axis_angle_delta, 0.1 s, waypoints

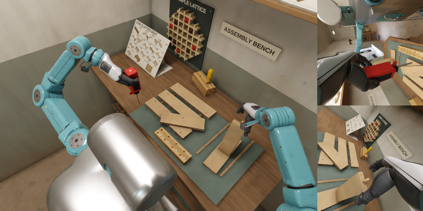R 589 -116 319, 7 3 -100, 76 65 7, 93, tips 15 -7 124, 24 100 125, 7 101 125. L 358 309 452, 76 -21 -61, 27 96 0, 36, tips 17 -21 124, 23 -72 126, 7 -72 125. Base. Camera 22 -173 959, 46 45 -77, 70 -72 0

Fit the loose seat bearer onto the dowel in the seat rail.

right position: -0.1 0.1 2.3; gripper: 9.3; thumb: 0.0 0.0 0.0; index: 0.0 0.0 0.0; middle: 0.0 0.0 0.0
left position: 0.0 0.0 0.1; gripper: 2.1; thumb: 0.4 -3.5 -1.3; index: -0.2 2.0 -0.6; middle: -0.1 1.9 -0.7
base: 0.0 0.1 0.0
